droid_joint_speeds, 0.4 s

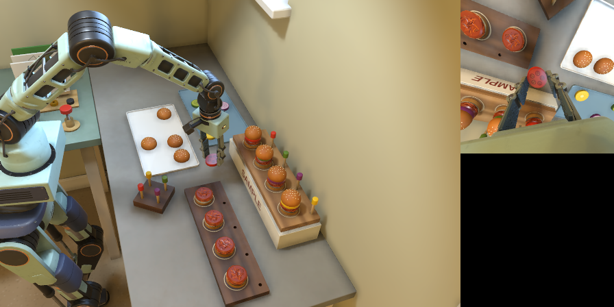R joints 21 42 33 97 -27 45 -22, 566 41 118, 6 5 -100, -71 71 -1, 46. Torso joints 427. Base. Camera 426 -918 1044, 15 71 -69, 99 -16 4

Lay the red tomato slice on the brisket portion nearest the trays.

[0.41, -0.10, -0.03, 0.30, 0.01, -0.19, -0.34, 0.67, 0.000, 0.000, 0.000, 0.000]
